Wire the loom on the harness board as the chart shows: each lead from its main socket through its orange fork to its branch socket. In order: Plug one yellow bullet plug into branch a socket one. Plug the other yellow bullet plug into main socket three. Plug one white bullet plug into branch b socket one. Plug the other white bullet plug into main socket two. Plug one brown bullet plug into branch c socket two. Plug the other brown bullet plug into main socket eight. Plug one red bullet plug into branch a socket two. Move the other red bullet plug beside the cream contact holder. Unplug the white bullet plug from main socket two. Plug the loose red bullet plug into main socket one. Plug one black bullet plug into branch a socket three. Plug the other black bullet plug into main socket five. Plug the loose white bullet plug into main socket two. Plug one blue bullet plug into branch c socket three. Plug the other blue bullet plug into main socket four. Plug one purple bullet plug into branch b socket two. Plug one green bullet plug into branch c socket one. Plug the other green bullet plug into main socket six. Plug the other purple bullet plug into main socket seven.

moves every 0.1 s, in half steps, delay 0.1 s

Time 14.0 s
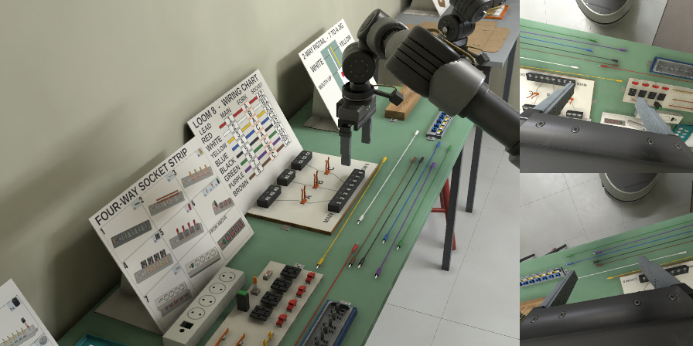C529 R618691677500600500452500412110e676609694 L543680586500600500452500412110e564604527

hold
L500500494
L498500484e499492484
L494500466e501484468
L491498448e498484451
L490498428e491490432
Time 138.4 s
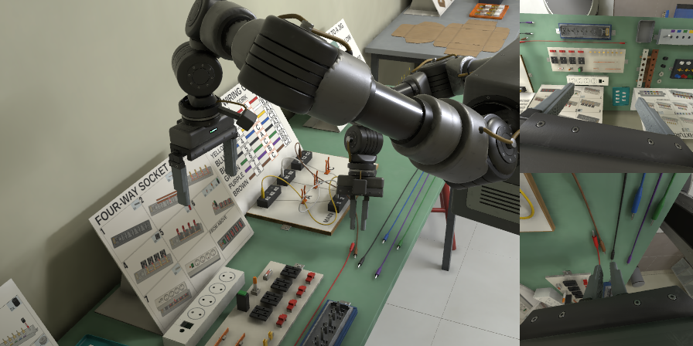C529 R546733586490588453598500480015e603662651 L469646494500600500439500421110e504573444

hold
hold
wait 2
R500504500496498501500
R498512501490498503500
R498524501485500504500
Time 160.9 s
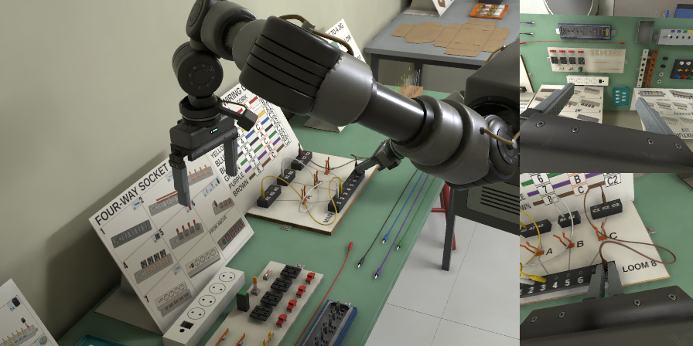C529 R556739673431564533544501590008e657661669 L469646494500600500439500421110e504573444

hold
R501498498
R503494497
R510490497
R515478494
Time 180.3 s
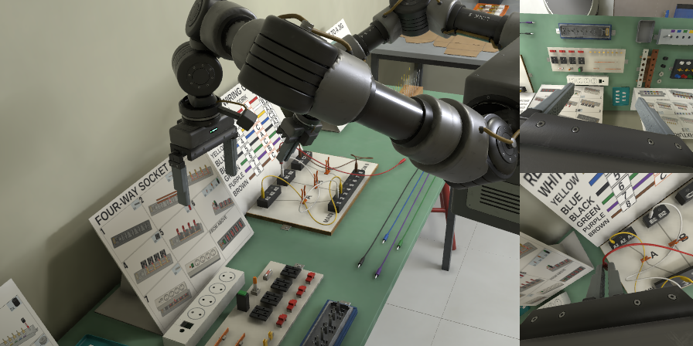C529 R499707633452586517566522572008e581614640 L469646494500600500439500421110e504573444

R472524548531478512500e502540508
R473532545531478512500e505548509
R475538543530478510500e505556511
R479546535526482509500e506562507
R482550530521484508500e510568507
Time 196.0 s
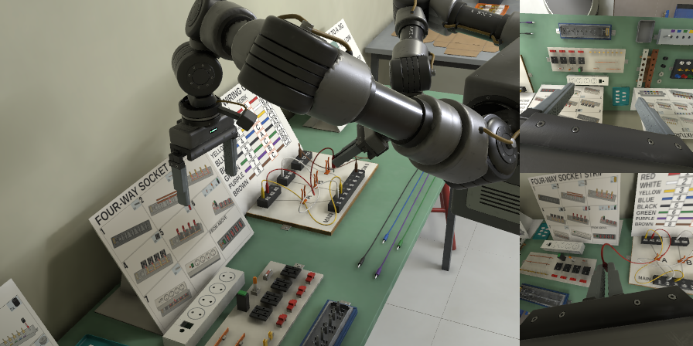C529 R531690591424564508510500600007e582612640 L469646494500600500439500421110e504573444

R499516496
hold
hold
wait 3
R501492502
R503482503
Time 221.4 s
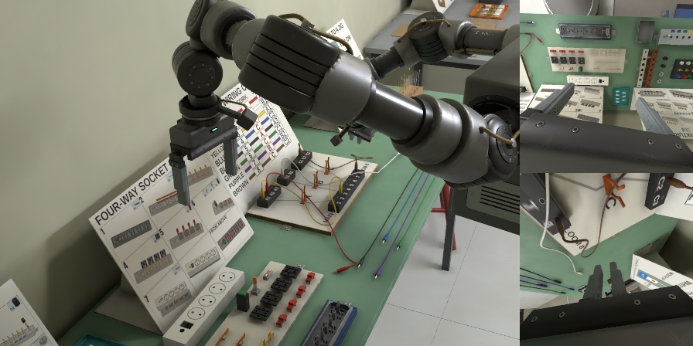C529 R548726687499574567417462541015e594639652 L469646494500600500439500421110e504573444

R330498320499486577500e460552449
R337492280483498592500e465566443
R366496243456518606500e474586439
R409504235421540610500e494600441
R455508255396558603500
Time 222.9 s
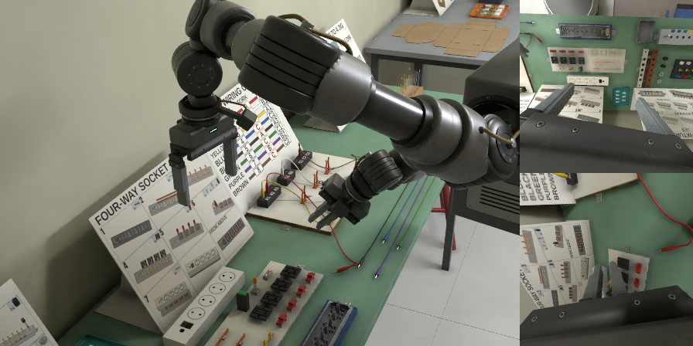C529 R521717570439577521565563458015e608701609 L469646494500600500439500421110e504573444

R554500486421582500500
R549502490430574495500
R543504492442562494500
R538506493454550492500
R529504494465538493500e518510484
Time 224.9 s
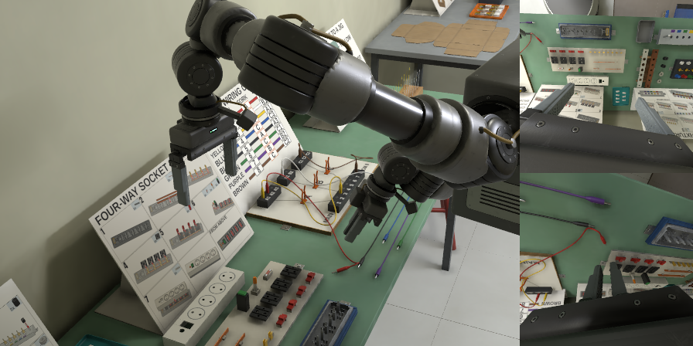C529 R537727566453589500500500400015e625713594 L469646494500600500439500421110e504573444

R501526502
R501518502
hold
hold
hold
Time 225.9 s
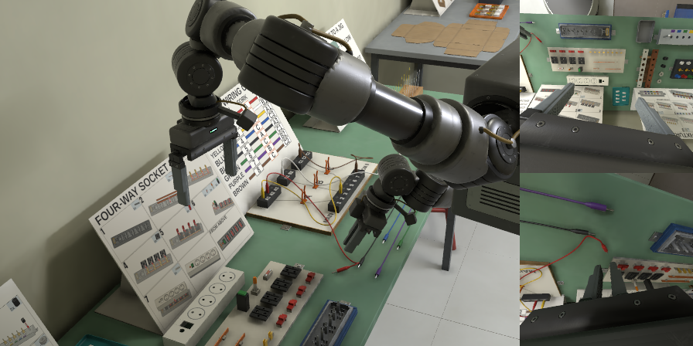C529 R537732566453588500500500400015e628714593 L469646494500600500439500421110e504573444

R474478491501500512500
R463470486502502514500e476490511
R455462480502500520500
R451456473501498525500
R450450462499496527500
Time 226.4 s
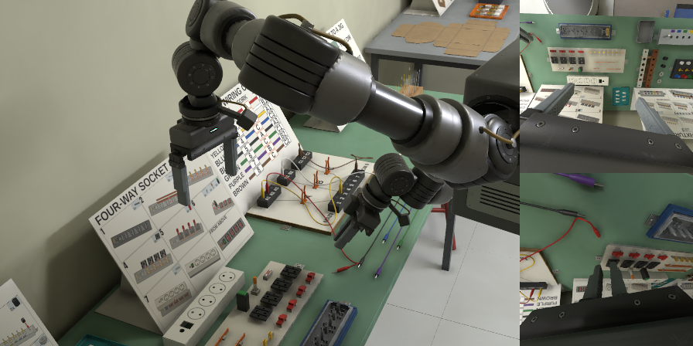C529 R528725562442581502500502400015e620711598 L469646494500600500439500421110e504573444

R449448452498494528500e453472530
R454450442495490526500e452468535
R463456438493486525500e450464535
R474464431490482522500e450460535
R485476427486478516500e449456533
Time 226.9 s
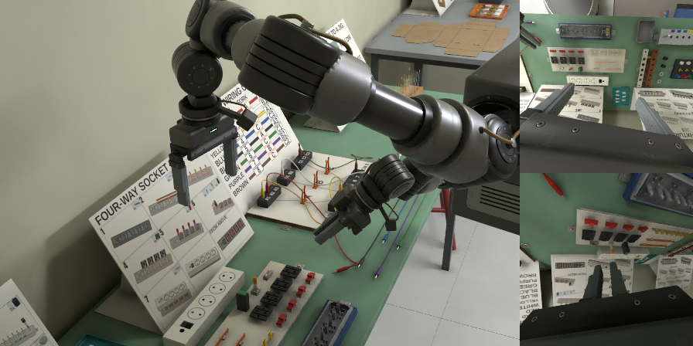C529 R517713549424565495507500400015e606701607 L469646494500600500439500421110e504573444

R501492431486476508500e450450535
R514510442487476499500e450446535
R525526457491478490500e451442533
R535540476493480481500e453438532
R541552499497486476500e454436530
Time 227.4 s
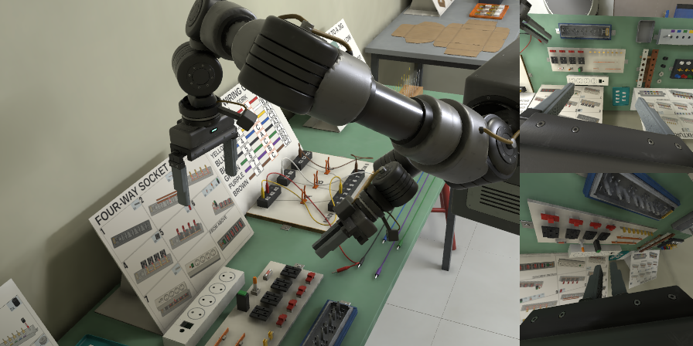C529 R519714534426562474525490404015e593686617 L469646494500600500439500421110e504573444

R544558523502492470500e458434529
R544560544507498467500e461434524
R542556561511504466500e464434521
R540550576515508466500e468436518
R536540583516512468500e471440515
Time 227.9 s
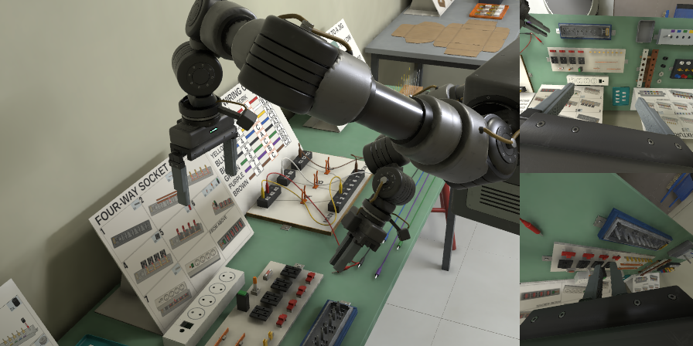C529 R530728543445580475525488404015e584670623 L469646494500600500439500421110e504573444

R531530585517516472500e474444512
R525522580516518477500e479454508
R520514569516516483500e485462504
R516510556513512486500e488472501
R511504538510508491500e490478501
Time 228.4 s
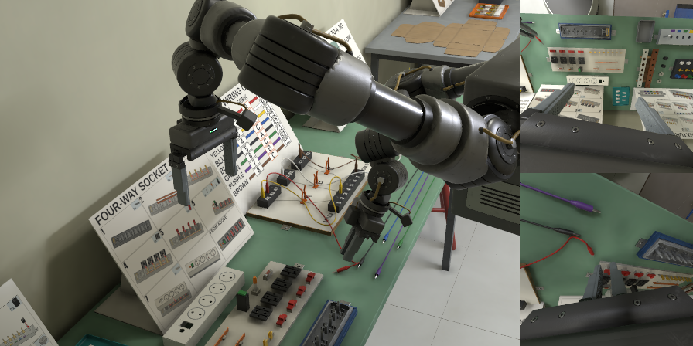C529 R536734563460591493510497401015e579659626 L469646494500600500439500421110e504573444

R506502521505506495500
hold
hold
hold
R500504500
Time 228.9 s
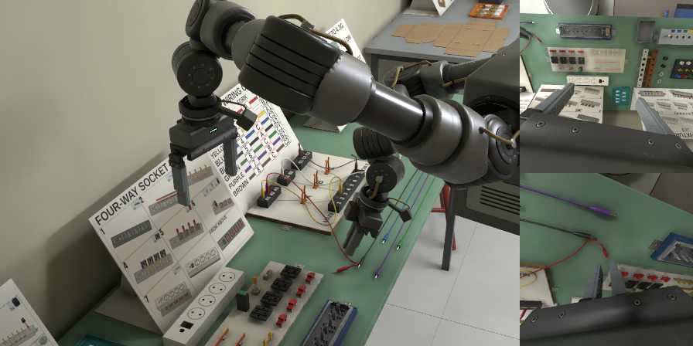C529 R537735566463593497507500400015e579658626 L469646494500600500439500421110e504573444

R498508499
R496516499502498499500
R492522500
R492528500
R492532500499500498500
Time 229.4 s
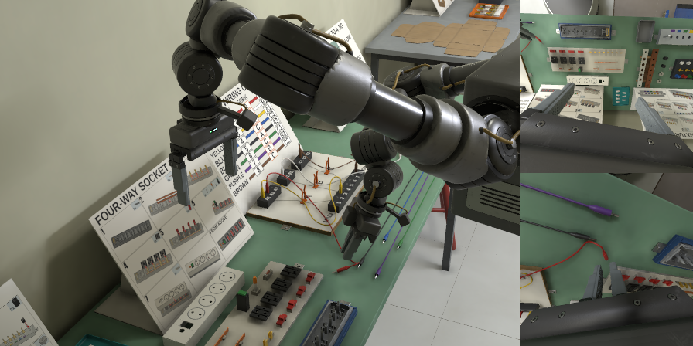C529 R536739566463593498508501400015e579660625 L469646494500600500439500421110e504573444

R494532500
R494530500
R496524499
R498518499
R500510500
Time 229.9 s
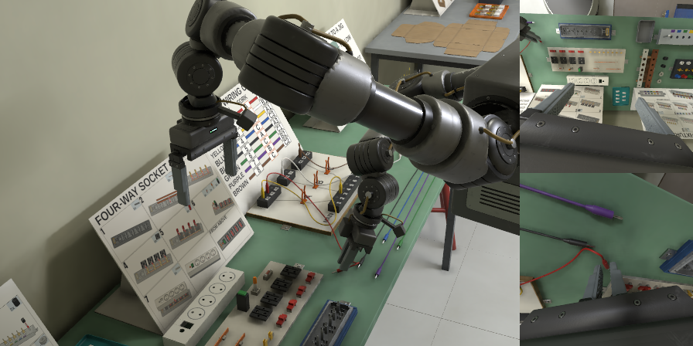C529 R534746566464593497508500400015e581665624 L469646494500600500439500421110e504573444

R500506500
hold
hold
hold
R502500499500500500485
hold
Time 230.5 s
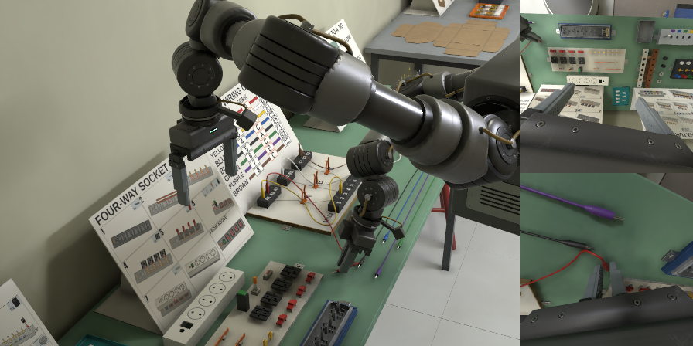C529 R534747566464593497508500400011e581665624 L469646494500600500439500421110e504573444

hold
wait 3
R501494502
R501488502
R500480500502498499500
R498474501504496499500
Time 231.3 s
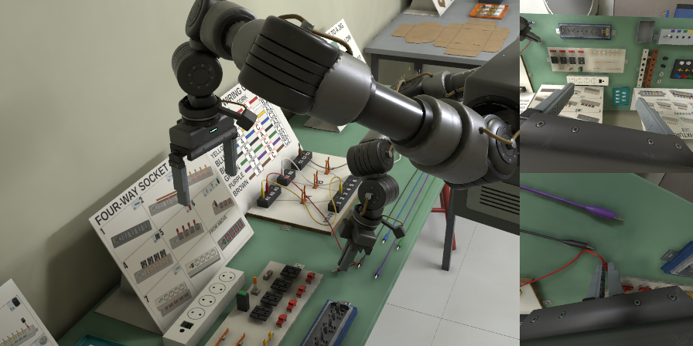C529 R534746566464593497508500400008e581664624 L469646494500600500439500421110e504573444

R499468502506492498500
R500462506508490500500e484464501
R500454508511486501500e479452500
R501446510513482501500e472436496
R503444510516476499500e467420493
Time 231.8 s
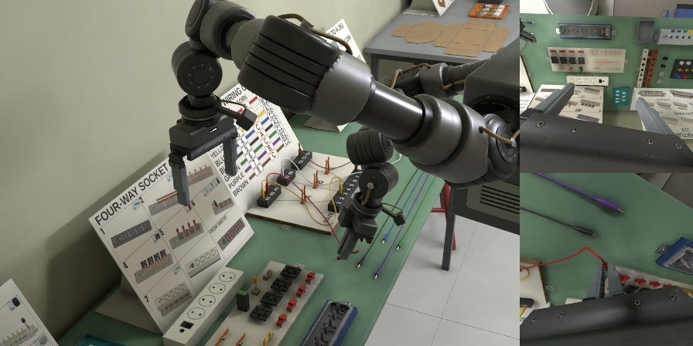C529 R534736568464593500517507402008e576654624 L469646494500600500439500421110e504573444

R501442512518474499500e466410485
R500442515522472498500e467400478
R500444515522470498500e470392475
R500444515523468500500e479406477
R501444516523468500500e487424483
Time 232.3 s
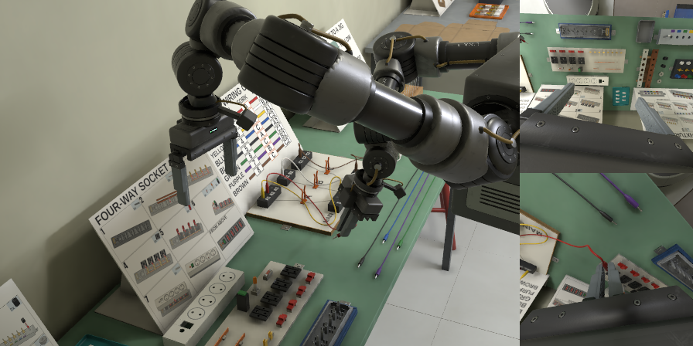C529 R534721571463593508541524412008e568629619 L469646494500600500439500421110e504573444

R500444515523468500500e488420474
R498442515523468500500e492416471
R498440515525468499500e498424478
R499440513523468500500e502440485
R499442513523470500500e505432480
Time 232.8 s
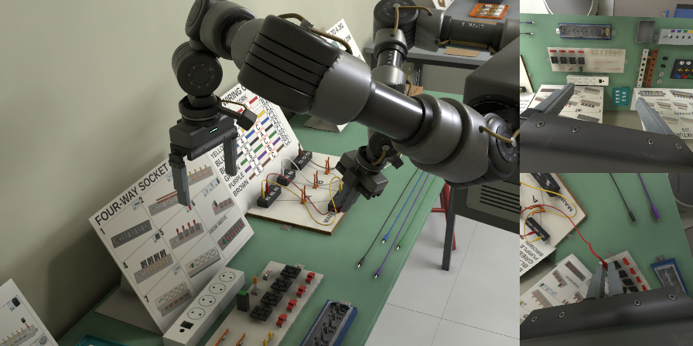C529 R534706575460590516564540434008e567610614 L469646494500600500439500421110e504573444

R498440513523470500500e508416471
R500442515523468500500e512424478
R499438513523468500500e515436487
R499442513523468500500e516444491
R498442513523468500500
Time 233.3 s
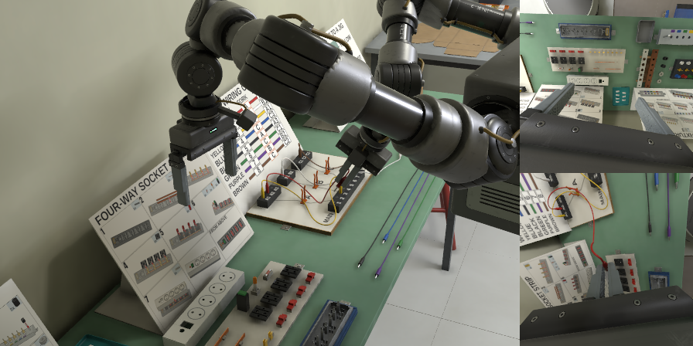C529 R534691578455586522578550464008e571592609 L469646494500600500439500421110e504573444

R498446515523470500500
R498448513523470500500
R499454511523468500500
R499460511523468500500
R499466511523468500500e521454479
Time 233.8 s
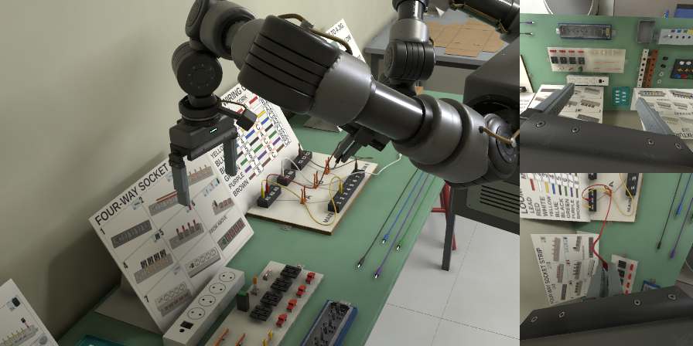C529 R533678581448582525584554498008e575581609 L469646494500600500439500421110e504573444

R497472511523468500500e523450477
R499478511523468500500e517468487
R499482511523468500500
R499484511523468500500
R499486511523470500500
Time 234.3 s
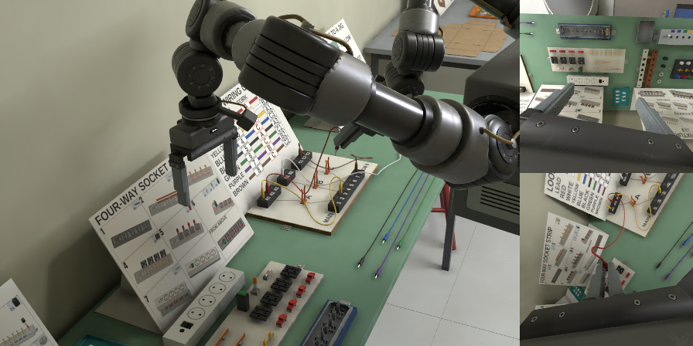C529 R533671584441576526580551533008e579573607 L469646494500600500439500421110e504573444

R499486511523470500500
R498486509523468500500
R498488509523468500500
R499490511523468502500
R501492512523468502500
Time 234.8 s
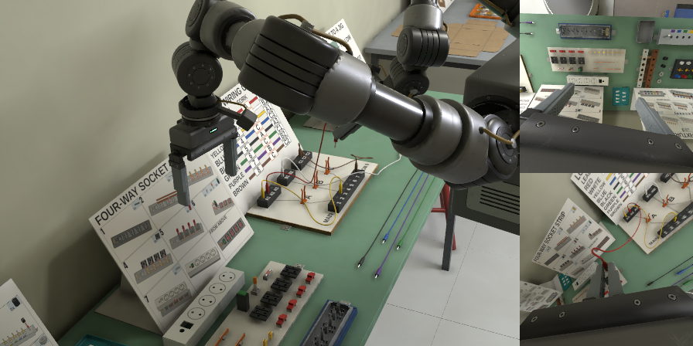C529 R532668586434572523566540563008e581572610 L469646494500600500439500421110e504573444

R501492512523468500500
R501494512523468500500
R499496513523468500500
R501498512521468500500
R501500512521468500500
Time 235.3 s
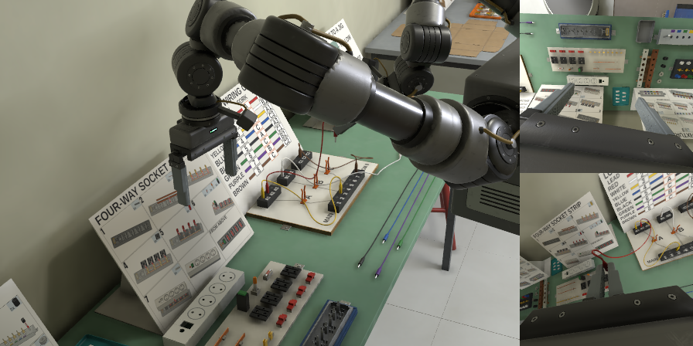C529 R532666589428567518544525586008e584574619 L469646494500600500439500421110e504573444

R502500514521470500500e517512543
R502500514521472500500
R503500510519474501500
R502500508516476499500
R500500506513480501500
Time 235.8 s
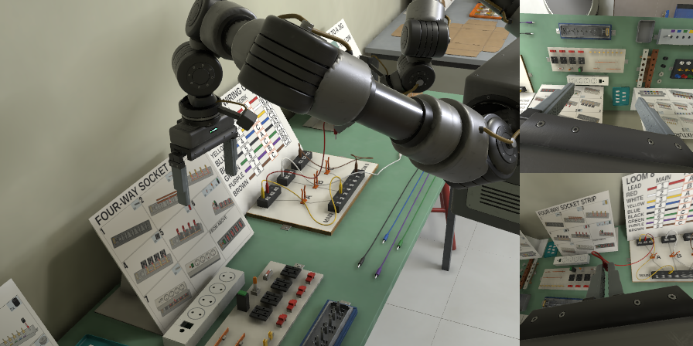C529 R533667592424565511521508598008e588579631 L469646494500600500439500421110e504573444

R500500506510484499500
R501500504506490500500
R501500502504494501500
hold
R500498500502498499500
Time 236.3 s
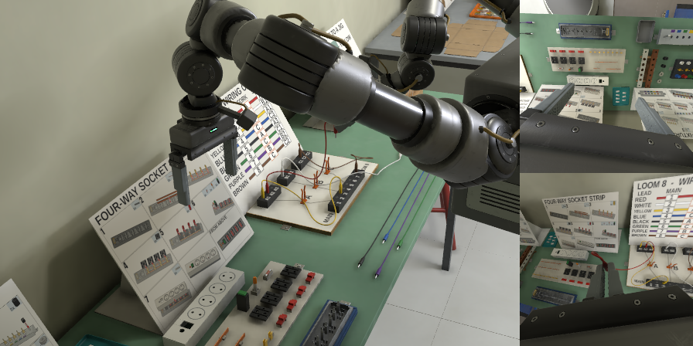C529 R533667593423564507510501599008e591582636 L469646494500600500439500421110e504573444

hold
hold
hold
R506500507
R510502514
